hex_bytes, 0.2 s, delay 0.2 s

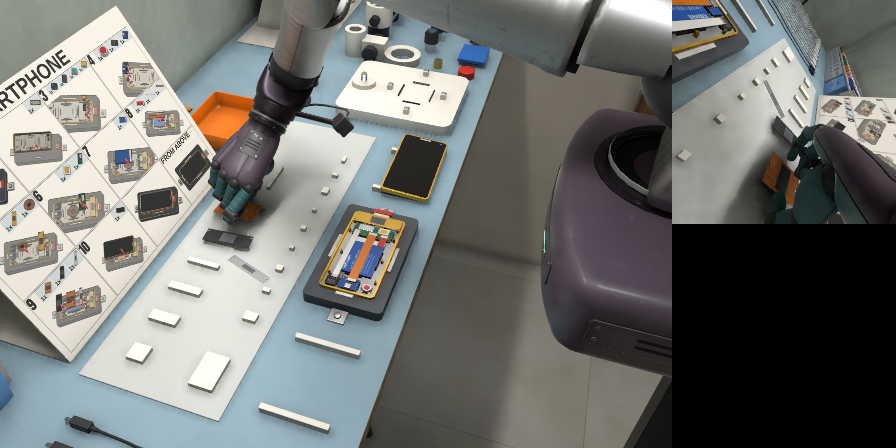R -144 666 783, -30 95 7, -35 -4 -94, 25, tips 17 19 106, 16 75 107, 6 43 74, -10 40 66, -22 39 59. Camera 674, 0 66 75, 100 -1 0

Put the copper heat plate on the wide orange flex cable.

800800800800800800C9C80083F7FB8037C0801800800800800800800800800800
